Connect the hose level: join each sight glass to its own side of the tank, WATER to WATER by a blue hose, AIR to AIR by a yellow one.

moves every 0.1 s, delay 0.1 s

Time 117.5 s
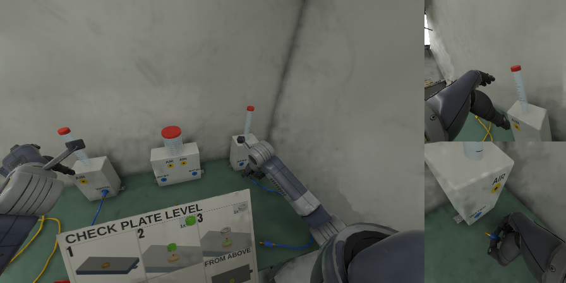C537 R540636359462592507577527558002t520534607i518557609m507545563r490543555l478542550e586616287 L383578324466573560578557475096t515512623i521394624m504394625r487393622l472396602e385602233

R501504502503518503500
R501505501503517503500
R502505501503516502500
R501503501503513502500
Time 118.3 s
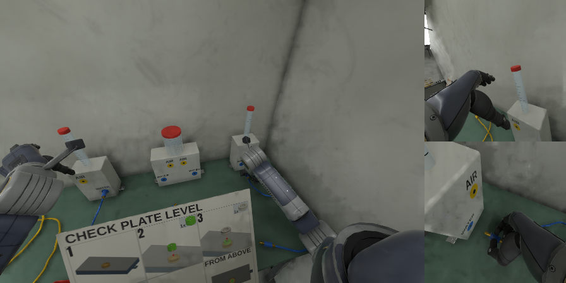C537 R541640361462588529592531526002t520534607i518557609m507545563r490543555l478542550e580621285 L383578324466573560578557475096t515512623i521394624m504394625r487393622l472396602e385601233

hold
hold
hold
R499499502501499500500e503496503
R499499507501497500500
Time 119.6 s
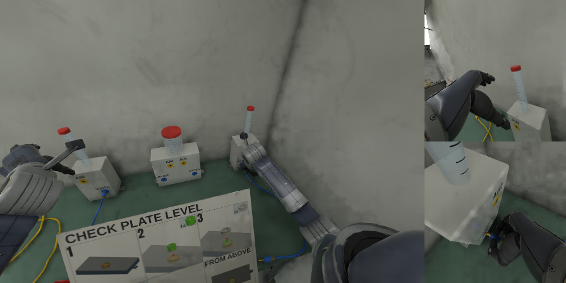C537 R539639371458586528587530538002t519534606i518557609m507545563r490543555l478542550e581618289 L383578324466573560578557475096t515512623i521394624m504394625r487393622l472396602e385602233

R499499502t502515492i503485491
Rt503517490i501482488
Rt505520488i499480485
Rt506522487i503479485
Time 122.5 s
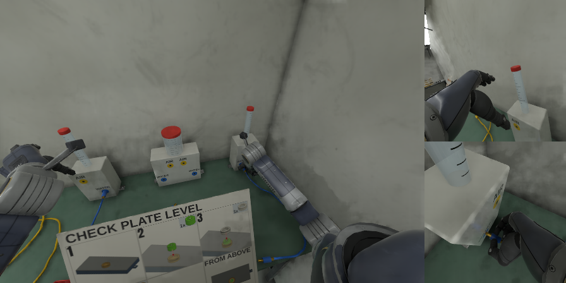C537 R539639372458586528588530538002t518534607i519557609m507545562r490544556l478542550e581617290 L383578324466573560578557475096t515512623i521394624m504394625r487393622l472396602e385602233

Ri505478484
hold
R501499498
R501499495
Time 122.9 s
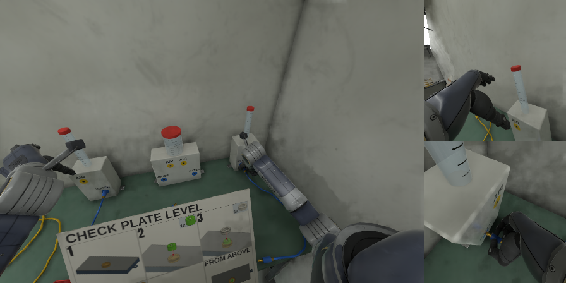C537 R539639372458586529588530538002t518534607i518557609m507545563r490544556l478542550e581617290 L383578324466573560578557475096t515512623i521394624m504394625r487393622l472396602e385602233

R502499492t504522486i505479485
R503499491t503518490i504483489m500500499r500500499
R502499494t503513493i503487492
Rt502512494i502489493
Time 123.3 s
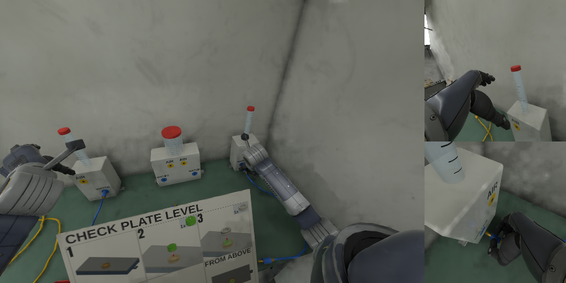C537 R540639369458586529587530538002t519534607i518557609m507545562r490543556l478542550e581619287 L383578324466573560578557475096t515512623i521394624m504394625r487393622l472396602e385602233

hold
Rm500500501
hold
hold
hold
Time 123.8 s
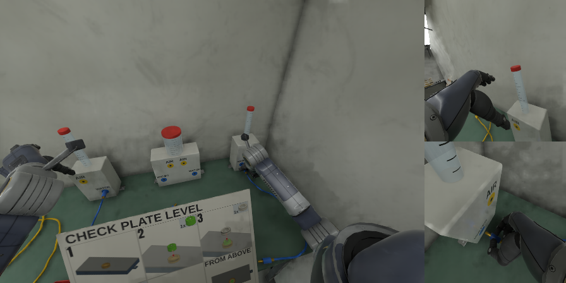C537 R540639369458586529587530538002t520534607i518557609m507545562r490543555l478542550e581619287 L383578324466573560578557475096t515512623i521394624m504394625r487393622l472396602e385602233

R500501500
R499502502
R499502503
R499500504
R499499504
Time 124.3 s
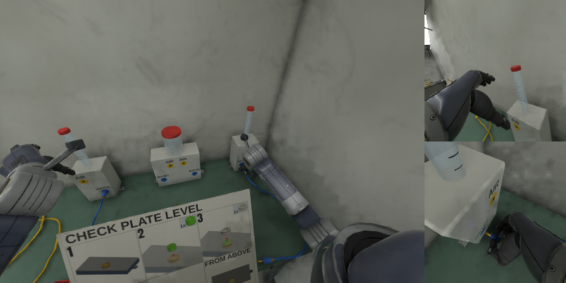C537 R540640370458586529587530538002t520534607i518557609m507545563r490543555l478542550e581619287 L383578324466573560578557475096t515512623i521394624m504394625r487393622l472396602e385602233

R499499504
R499499503
R500499502
hold
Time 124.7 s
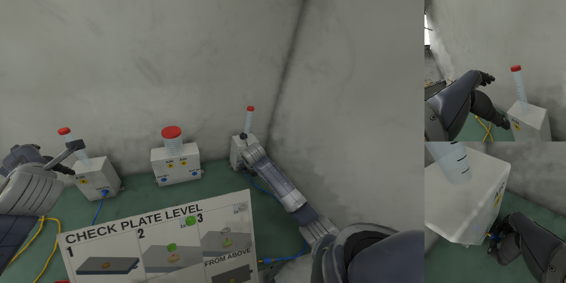C537 R539640372458586529588530538002t520534607i518557609m507545563r490543555l478542550e580618289 L383578324466573560578557475096t515512623i521394624m504394625r487393622l472396602e385602233

Rt502514492i503486491r500500501
Rt502517491i503484490
Rt502519489i504483488
Rt503521487i504480486
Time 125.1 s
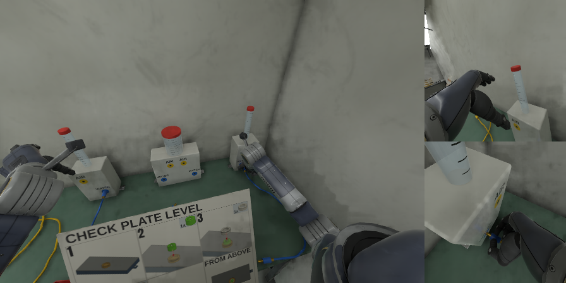C537 R539640372458586529588530538002t519534607i519557609m507545563r490543556l478542550e580618289 L383578324466573560578557475096t515512623i521394624m504394625r487393622l472396602e385602233

Rt503522486i504479485
Rt503524485i505478484
R499499501
R499499502i505478483
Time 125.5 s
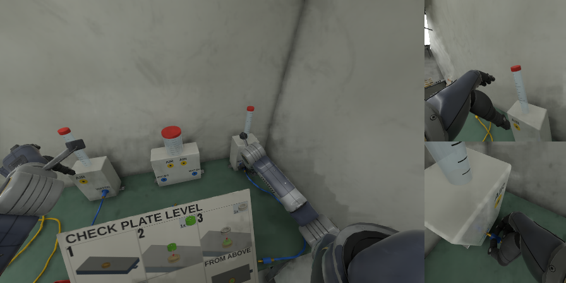C537 R539640372458586529588530538002t519534607i518557609m507545563r490543556l478542550e580618289 L383578324466573560578557475096t515512623i521394624m504394625r487393622l472396602e385602233

R499499503
hold
hold
R499500502
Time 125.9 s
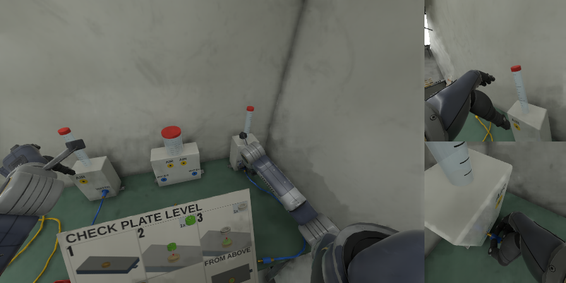C537 R539640373458586529588530538002t518534607i518557609m507545563r490543556l478542550e580618290 L383578324466573560578557475096t515512623i521394624m504394625r487393622l472396602e385602233

hold
hold
hold
R499498502
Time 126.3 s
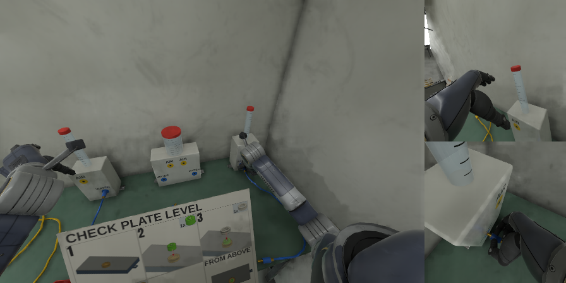C537 R539640373458586529588530538002t518534607i518557609m507545563r490543556l478542550e580618290 L383578324466573560578557475096t515512623i521394624m504394625r487393622l472396602e385602233

R499496502
R498496502
hold
R499500502
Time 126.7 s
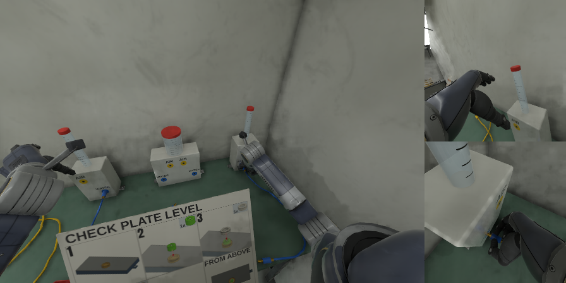C537 R539639373458586528588530537002t518535607i518557609m507545563r490543556l478542550e580617290 L383578324466573560578557475096t515512623i521394624m504394625r487393622l472396602e385602233

R499504502
R499505502e502499500
hold
R500501501
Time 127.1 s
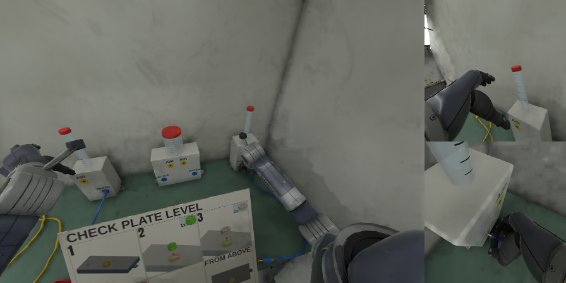C537 R539640374458586529588530538002t518534607i518557609m507545563r490543556l478542550e580618291 L383578324466572560578557475096t515512623i521394624m504394625r487393622l472396602e385602234

R499499501
hold
R499499501
hold
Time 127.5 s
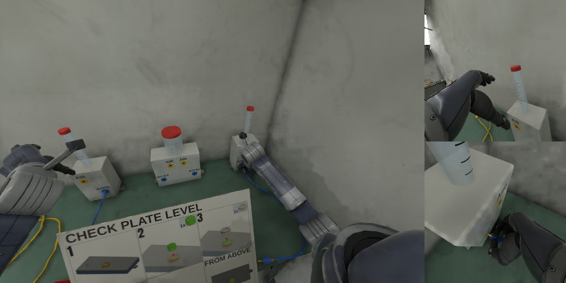C537 R539640373458586529588530538002t518534607i518557609m507545563r490543556l478542550e580617290 L383578324466573560578557475096t515512623i521394624m504394625r487393622l472396602e385602233

hold
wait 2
R500499500
R501499497
R502499493
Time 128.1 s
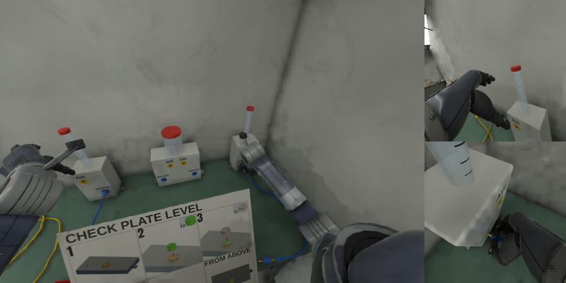C537 R539640373458586529587530538002t518534607i518557609m507545563r490543556l478542550e581617290 L383578324466573560578557475096t515512623i521394624m504394625r487393622l472396602e385602233

R502499489t504522486i505479485
R502499489
R503499492t503519489i504482488r500500499
Rt503514492i503486491m500500499
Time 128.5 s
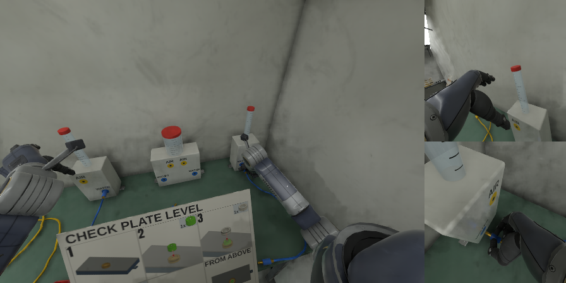C537 R540640370458586529587530538002t519534607i518557609m507545563r490543556l478542550e581619287 L383578324466573560578557475096t515512623i521394624m504394625r487393622l472396602e385602233

Rt502512494i502489493
R500500499
Rt502512494
hold
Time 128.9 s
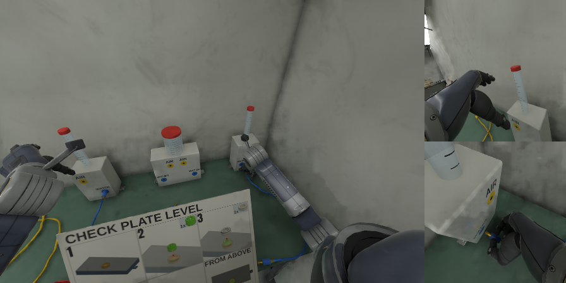C537 R540640369458586529587530538002t520534607i518557609m507545562r490543555l478542550e581619286 L383578324466573560578557475096t515512623i521394624m504394625r487393622l472396602e385602233

hold
hold
hold
R499498501
R499496502
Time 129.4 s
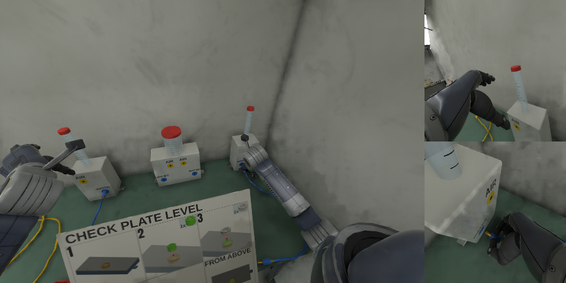C537 R540640369458586529587530538002t520534607i518557609m507545562r490543555l478542550e581619286 L383578324466573560578557475096t515512623i521394624m504394625r487393622l472396602e385602233

R499497503
R498498504
R498498505
R499499505
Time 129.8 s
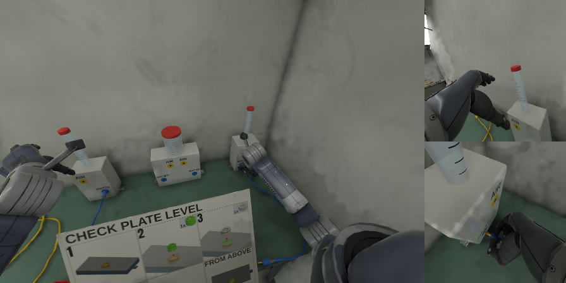C537 R539639371458586529587530538002t520534607i518557609m507545562r490543555l478542550e581618288 L383578324466573560578557475096t515512623i521394624m504394625r487393622l472396602e385602233

R500499503
R500499502t502514493i503486492m500500501
R499500502t503516491i504484490
Rt503518489i504482488
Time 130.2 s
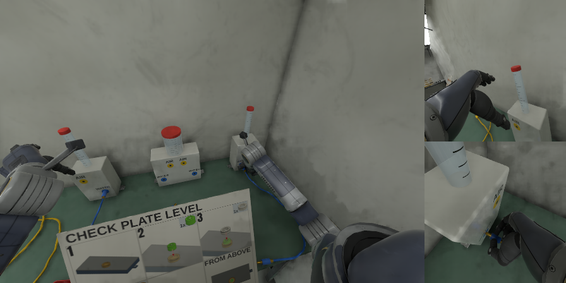C537 R539639372458586529588530538002t519534607i518557609m507545562r490543555l478542550e580618290 L383578324466573560578557475096t515512623i521394624m504394625r487393622l472396602e385602233

Rt504520487i505480486
Rt503522486i505479484
Rt504523485i506478483
R500499498
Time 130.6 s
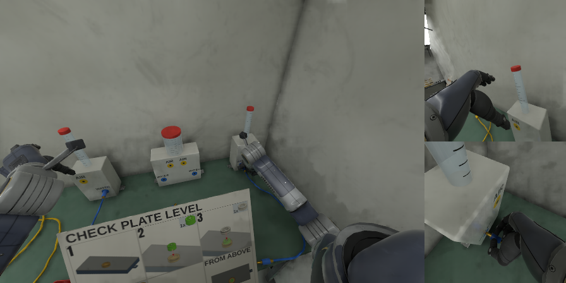C537 R539639372458586529588530538002t519534607i518557609m507545563r490543555l478542550e580618290 L383578324466573560578557475096t515512623i521394624m504394625r487393622l472396602e385602233

R501499495
R502500492
R503499491t502520488i504481487e504501496
Rt502515491i504485490m500500499r500501499
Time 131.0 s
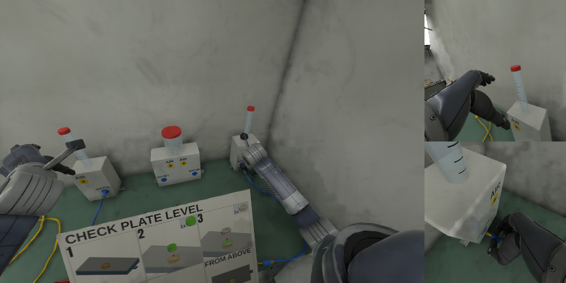C537 R539639369458586529587530538002t520534607i518557609m507545563r490543555l478542550e581619288 L383578324466573560578557475096t515512623i521394624m504394625r487393622l472396602e385602233

R501499498t501511494i502488493
hold
Rr500499500
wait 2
R500501500
